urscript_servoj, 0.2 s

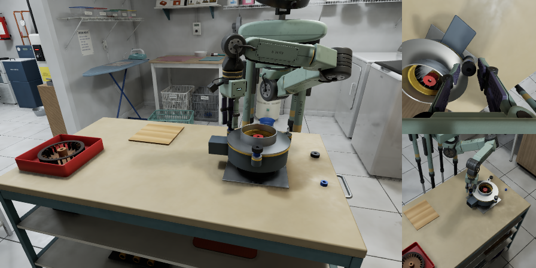R joints -39 114 73 103 62 99 -19, 646 -145 146, 0 0 -100, -78 -62 0, 37. Torso joints 620. Base. Camera 1412 -30 456, -87 -26 -42, -27 96 -3
servoj([-0.6790, 1.9940, 1.2719, 1.8059, 1.0841, 1.7358, -0.3359])
rq_move(176)
set_torso([0.620])
set_base([0.000, 0.000, 0.0000])

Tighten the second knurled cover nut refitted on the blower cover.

servoj([-0.6825, 2.0046, 1.2763, 1.8050, 1.0762, 1.7291, -0.8023])
set_torso([0.619])
